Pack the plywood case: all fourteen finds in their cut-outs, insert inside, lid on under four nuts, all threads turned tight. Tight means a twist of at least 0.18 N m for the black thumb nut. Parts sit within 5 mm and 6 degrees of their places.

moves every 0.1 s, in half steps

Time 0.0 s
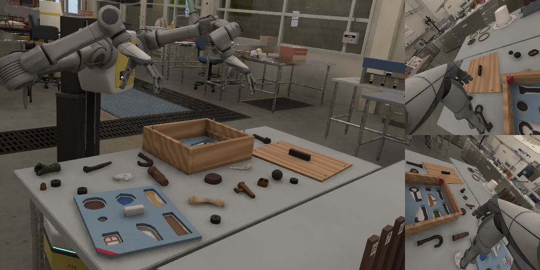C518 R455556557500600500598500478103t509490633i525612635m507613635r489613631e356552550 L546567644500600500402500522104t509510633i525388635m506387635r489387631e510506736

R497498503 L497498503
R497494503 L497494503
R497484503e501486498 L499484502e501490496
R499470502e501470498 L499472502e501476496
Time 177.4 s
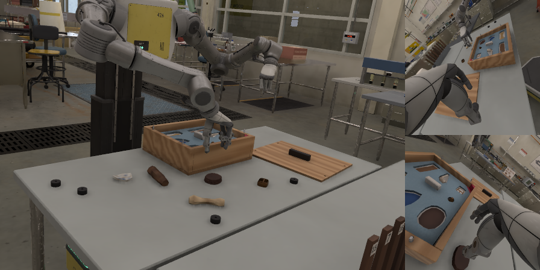C518 R523603555501600502572498569070t512508634i526596636m507594636r489543571e424520530 L580576687500600500522500598023t515476623i517422624m507453580r489457571e531554770

R497560438500478500500t500498500i500499500m500502500
R496564453499482499500i500499500
R498556466499488499500
R498540482
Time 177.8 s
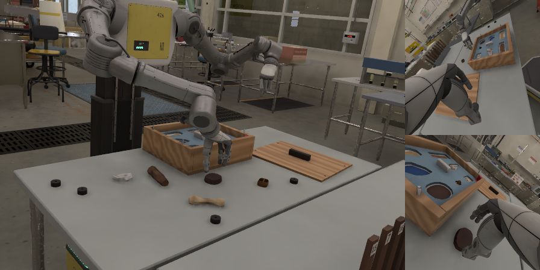C518 R523615546501600503564497577072t511507634i526596636m507595636r489543572e429531534 L580576687500600500522500598023t515476623i517422624m507453580r489457571e531554770

R498524493
hold
R497502500
hold
R497498500500498500500
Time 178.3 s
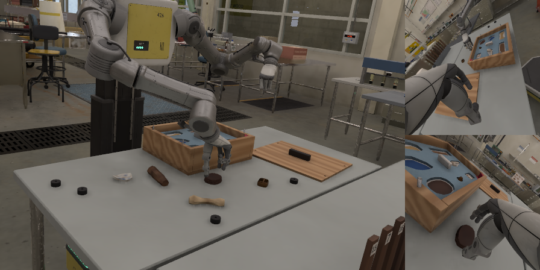C518 R523618545501600502564497577072t511507634i526596636m507595636r489543572e430533535 L580576687500600500522500598023t515476623i517422624m507453580r489457571e531554770

hold
R497498500
hold
R496504502499500499500
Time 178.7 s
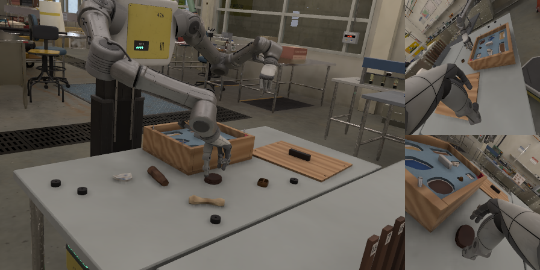C518 R523618545501600502563497577072t511507634i526596636m507595636r489543572e430533535 L580576687500600500522500598023t515476623i517422624m507453580r489457571e531554770

R497510503
R499520501
R499526501
R499524501
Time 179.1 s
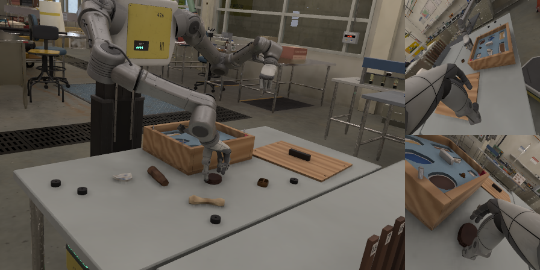C518 R523623546501600502563497577072t511507634i526596636m507595636r489543572e431536537 L580576687500600500522500598023t515476623i517422624m507453580r489457571e531554770

R497514500
R497506500
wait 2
Rt500501500i500499500m500498500
Rt501504500i500496500m500495500
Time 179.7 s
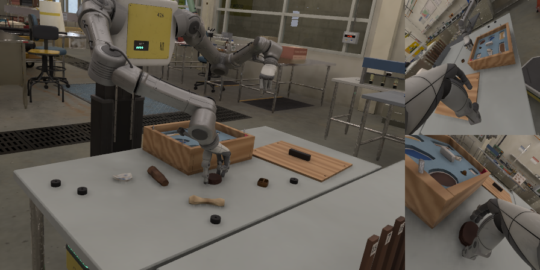C518 R524624545502600502563498577072t511507634i526595636m507595636r489543572e431537538 L580576687500600500522500598023t515476623i517422624m507453580r489457571e531554770

Ri500496500
Rt501504500i500496500m500495500
Rt501504500i500496500m500495500
Rt501504500i500495500m500495500
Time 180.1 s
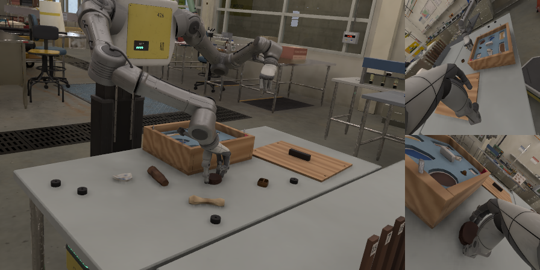C518 R524624545502600502563498577061t512512634i526590636m507589636r489543572e431537538 L580576687500600500522500598023t515476623i517422624m507453580r489457571e531554770

Rt501504500i500495500m500495500
Rt500499500i500495500m500498500
Ri500495500m500500499
Ri500495500
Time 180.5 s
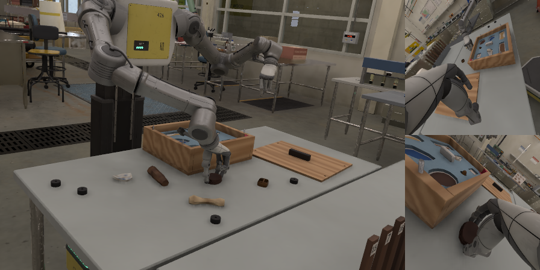C518 R524624545502600502563498577057t512512634i526585636m507586636r489543572e431537538 L580576687500600500522500598023t515476623i517422624m507453580r489457571e531554770

Rt500501500i500499500m500499500
Rt501509500i500497500m500496500r500500499
Rt501517498i499494499m500493499r500500497
Rt501521497i499491498m500491498
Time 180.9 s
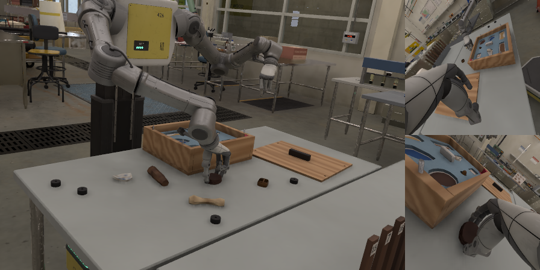C518 R524624545502600502563498577054t513514634i526584636m507585635r489544571e431537538 L580576687500600500522500598023t515476623i517422624m507453580r489457571e531554770

Rt501519497r500500497
Rt501519497i499488498m500489497r500500497
Rt501519498m500489498r500500497
Rt501519498r500500497
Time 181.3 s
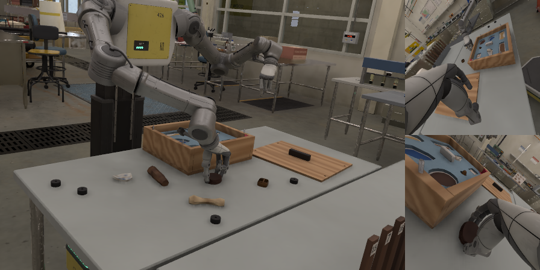C518 R524624545502600502563498577053t513515634i526583635m507584635r489544567e431537538 L580576687500600500522500598023t515476623i517422624m507453580r489457571e531554770

Rt501520497r500500497
R497496500t501521497i498490499r500501497
R497488500t501521497r500501497
R497478500t501521497e503484494
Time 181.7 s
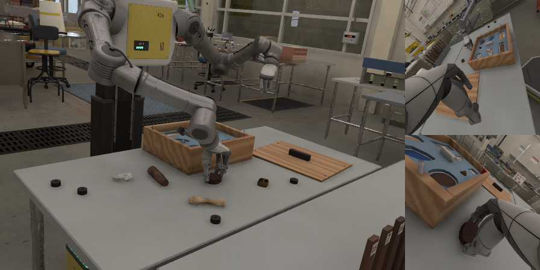C518 R523624545502600502563498577053t513514634i526582635m507584635r489544563e431537537 L580576687500600500522500598023t515476623i517422624m507453580r489457571e531554770

R497466500t501521497r500501498e501474490
R497454500t501521497
R496438502t501521497r500501499
R494426503t501521497r500501499
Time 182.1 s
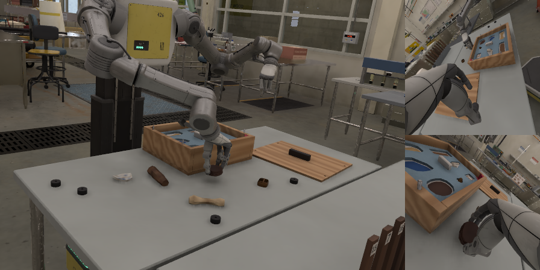C518 R523614546502600502563498577053t513514634i526582636m507584635r489545561e429531534 L580576687500600500522500598023t515476623i517422624m507453580r489457571e531554770

R491416510500502500500t501521497
R484416523500506500500t501521497e473444476
R476426538500510500500t501521497
R466442553500512500500t501521497
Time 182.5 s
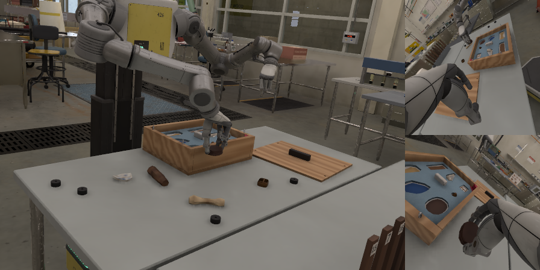C518 R522599549502600501566498575053t513514634i526582636m507584635r489546560e423519529 L580576687500600500522500598023t515476623i517422624m507453580r489457571e531554770

R455462567500516500500t501521497
R449476578501518499500t501521497
R447492579503518500500t501521497
R451502575503518500500t501521497
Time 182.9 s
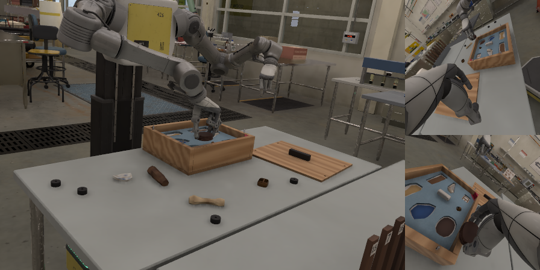C518 R511592565502600500575498566053t513514634i526582636m507584635r489546560e413513526 L579576687500600500522500598023t515476623i517422624m507453580r489457571e531554769

R461514562503514500500t501521497e473524500
R471524547501510499500t501521497e480536504
R480538531501508499500t501521497e490544508
R487544518t501521497e495544509
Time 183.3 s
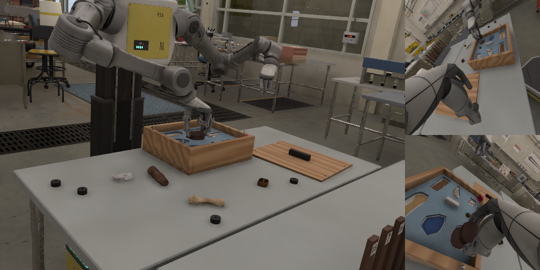C518 R505597576503600501580497559053t513514634i526582636m507584635r489546560e408520526 L580576687500600500522500598023t515476623i517422624m507453580r489457571e531554769

R493536507t501521497
R496524502t501521497
Rt501521497i499490498
R497502500t501521497
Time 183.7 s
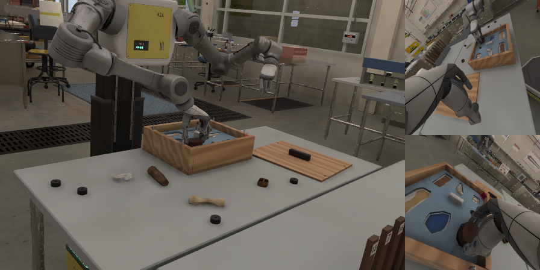C518 R505603576503600501581497559053t513514634i526582636m507584635r489546560e407525527 L580576687500600500522500598023t515476623i517422624m507453580r489457571e531554769

Rt501521497
Rt501521497
Rt501521497
R503506500t501521497
R506512500t501521497
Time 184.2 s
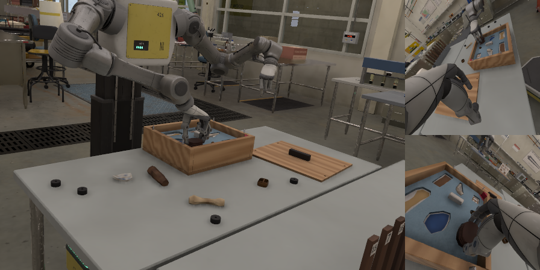C518 R505604576503600501581497559053t513514634i526582635m507584635r489546560e408525528 L580576687500600500522500598023t515476623i517422624m507453580r489457571e531554769

R504516501t501521497
R500516500t500516498i499493499m500493498
Rt500505500i500498500m500497500
Rt500499500i500501500m500501500
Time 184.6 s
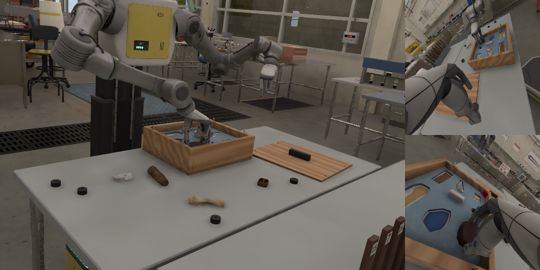C518 R506607576503600501581497559053t512513634i526583635m507584635r489546560e409527528 L580576687500600500522500598023t515476623i517422624m507453580r489457571e531554769

hold
Ri500501500m500501500
Rt500499500i500501500m500501500
Rt500497500i500503500m500503500
Rt499494500i500508500m500507500r500499503
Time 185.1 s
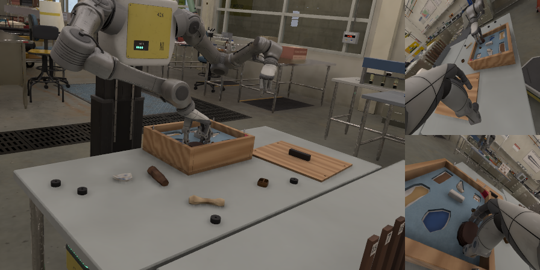C518 R506607576503600501581497559058t512511634i526585636m507587636r489546560e409527528 L580576687500600500522500598023t515476623i517422624m507453580r489457571e531554769

Rt499496500i499508500m500507500r500498506
Rt500499500r500498508
Rr500498507
Rr500499505
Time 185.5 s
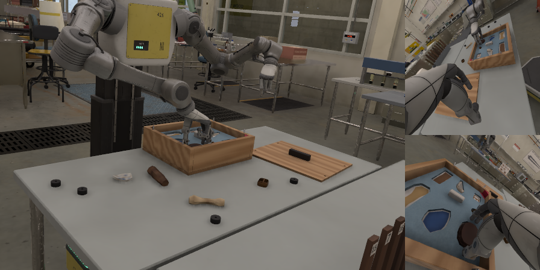C518 R506607576503600501581497559069t511507634i525593636m507593636r489544567e409527528 L580576687500600500522500598023t515476623i517422624m507453580r489457571e531554769

Rt500501500
hold
hold
R497490500r500500501
R497480500
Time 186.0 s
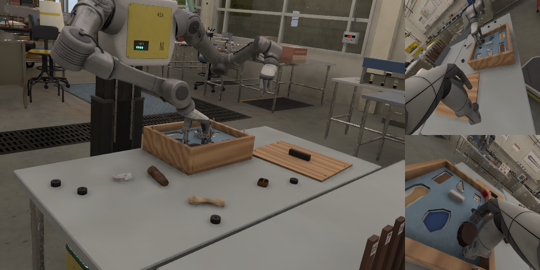C518 R506607576503600501581497559068t512508634i525593636m507593636r489543571e409527528 L580576687500600500522500598023t515476623i517422624m507453580r489457571e531554769

R497462500
R497446500
R499438499
R499440501
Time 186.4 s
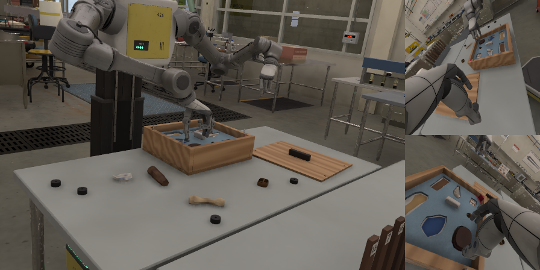C518 R506597576503600501581497559068t512508634i525593636m507593636r489543572e408521527 L580576687500600500522500598023t515476623i517422624m507453580r489457571e531554769

R499454501
R497472500
R497486500
hold
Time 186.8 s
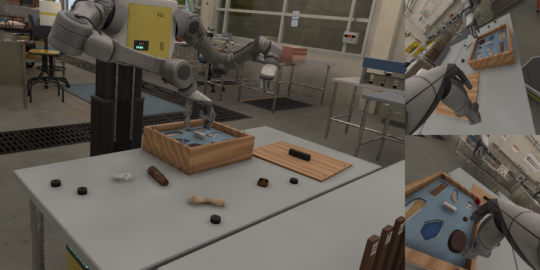C518 R506590576503600501581497559068t512508634i525593636m507593636r489543572e408516526 L580576687500600500522500598023t515476623i517422624m507453580r489457571e531554769

hold
hold
B502501504
B509503516
B519506533
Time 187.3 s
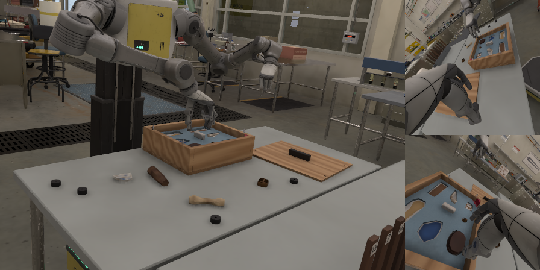C518 R508589577503600501580497560068t512508634i525593636m507593636r489543572e412516525 L580576689501600500520500598023t515476623i517422624m507453580r489457571e530554771

B529509549
B535512560
B539514567
R498498504498500501500 B540514569
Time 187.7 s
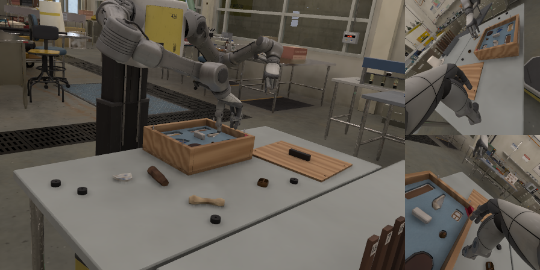C518 R538590585502600502569497573068t512508634i525593636m507593636r489543572e450516518 L590576707500600500504500600023t515476623i517422624m507453580r489457571e527554780

B538513566
B533512558
B526509545
B516505529
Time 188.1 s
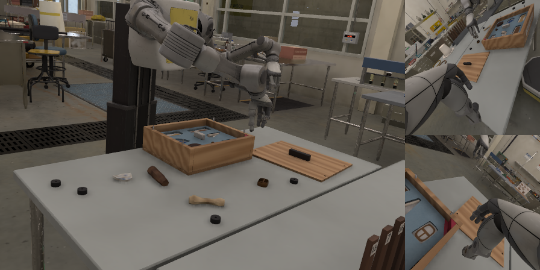C518 R565590599502600502555498583068t512508634i525593636m507593636r489543572e490516517 L595576728500600500487500599023t515476623i517422624m507453580r489457571e520554788

L494496497500500500500 B507502513
hold
hold
hold
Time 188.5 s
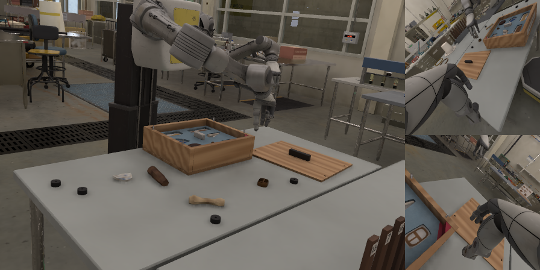C518 R567590601502600502553498585068t512508634i525593636m507593636r489543572e495516517 L595576731500600500485500599023t515476623i517422624m507453580r489457571e519554789

L503500501
R502500499
hold
hold
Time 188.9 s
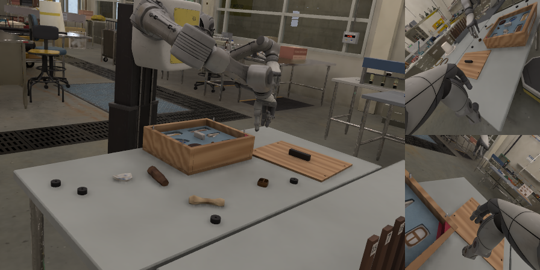C518 R568590601502600502553498585068t512508634i525593636m507593636r489543572e495516518 L596576731500600500485500599023t515476623i517422624m507453580r489457571e520554789

hold
hold
hold
R498502492t501503500i500497500m500496500
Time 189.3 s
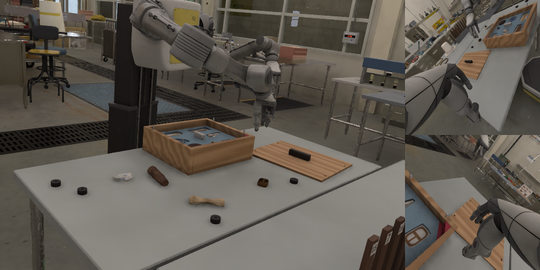C518 R568590601502600502553498584068t512508634i525593636m507593636r489543572e495516517 L595576731500600500485500599023t515476623i517422624m507453580r489457571e520554789

R498506483500498500500t501504500i500495500m500495500
R497516468500496500500t501504500m500495500
R497524453500494500500t500499500i501500500m500499500
R497534435500492500500t500505500i500498500m500497500r500500499
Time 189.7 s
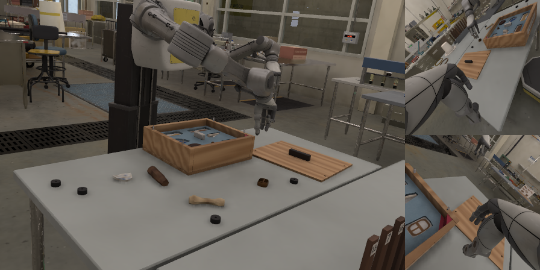C518 R568592596502600502552498586060t512512634i525588636m507588636r489543572e493515516 L595576731500600500485500599023t515476623i517422624m507453580r489457571e520554789

R498540420502490499500t500501500m500499500r500501500
R498546410500490500500i500499500m500498500
R498550405500490500500t500501500i500499500m500500499
R497550403500488500500t500501500
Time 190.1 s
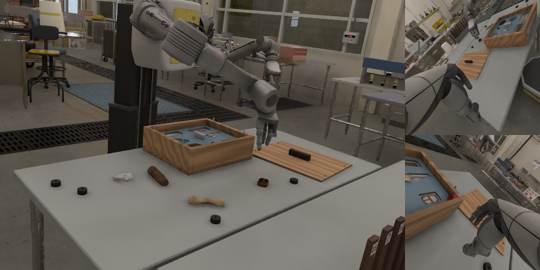C518 R568603577502600502545497589057t512514634i526587636m507587635r489544572e489514514 L595576731500600500485500599023t515476623i517422624m507453580r489457571e520554789

R497550403500488500500m500501500r500499500
R498548407498488501500
R498544414498490501500
R498536429500492500500
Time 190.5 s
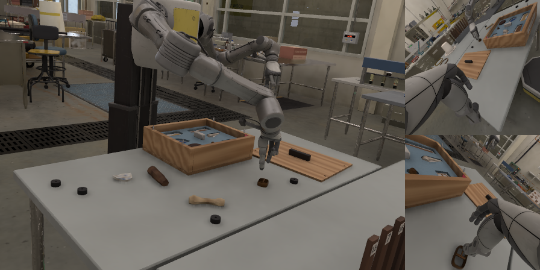C518 R568612559501600503538497592056t513514634i526587636m507588635r489543572e485522514 L595576731500600500485500599023t515476623i517422624m507453580r489457571e520554789

R499528445500494500500e509522509
R499520462498496501500
R497512477498496501500
R497504490
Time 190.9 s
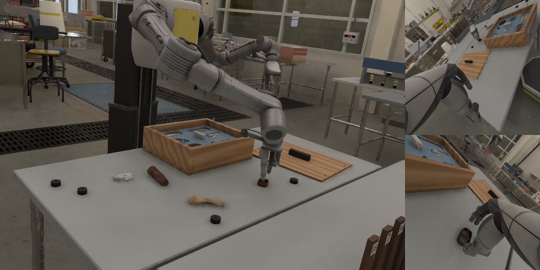C518 R568618548500600503535497594056t513514634i526587636m507588635r489543572e486526516 L595576731500600500485500599023t515476623i517422624m507453580r489457571e520554789

hold
hold
hold
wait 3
R500498500
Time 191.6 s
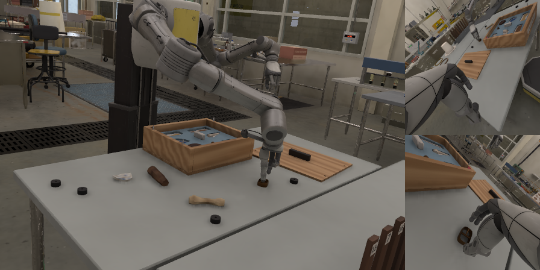C518 R568618548500600503534497594056t513514634i526587636m507588635r489543572e486526516 L595576731500600500485500599023t515476623i517422624m507453580r489457571e520554789

hold
hold
hold
R496504500499502498500
R496512500
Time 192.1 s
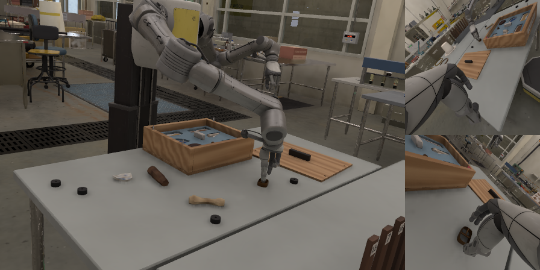C518 R568619548501600502534497594056t513514634i526587636m507588635r489543572e486526516 L595576731500600500485500599023t515476623i517422624m507453580r489457571e520554789

R496522500499502498500
R498528501
R498524501
R498516501
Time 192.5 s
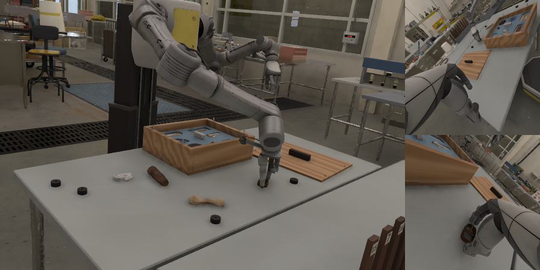C518 R568624548501600502535497594056t513514634i526587636m507588635r489543572e487530517 L595576731500600500485500599023t515476623i517422624m507453580r489457571e520554789

hold
R497500499
hold
Rt501503500i500496500m500496500
Rt501505500i500495500m500495500
